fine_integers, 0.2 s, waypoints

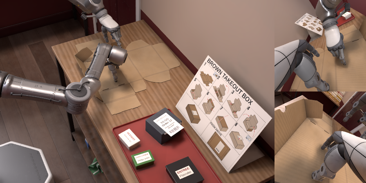R 702 -91 18, 2 -1 -100, 18 98 0, 51, tips 11 6 134, 14 99 135, 7 47 79, -11 44 69. L 758 18 124, 6 -16 -98, -34 92 -17, 61, tips 10 1 134, 16 -104 136, 7 -47 80, -11 -44 71. Base. Camera 162 -1462 1333, 32 64 -70, 89 -45 -1
70200,-9074,1755,2798,31059,-57,5139,1123,569,13395,1364,9946,13514,658,4710,7863,-1097,4404,6949,75847,1752,12386,-5512,30493,-2667,6051,1015,117,13354,1590,-10406,13561,660,-4704,8042,-1072,-4357,7110,0,0,0

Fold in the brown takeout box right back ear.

69825,-9469,2079,3017,31302,48,6324,923,-431,13395,1565,10646,13514,658,4710,7963,-1097,4304,7049,76141,1700,12129,-5540,30523,-2738,6041,1008,84,13379,1598,-10401,13526,660,-4705,8052,-1074,-4356,7119,24,26,-4
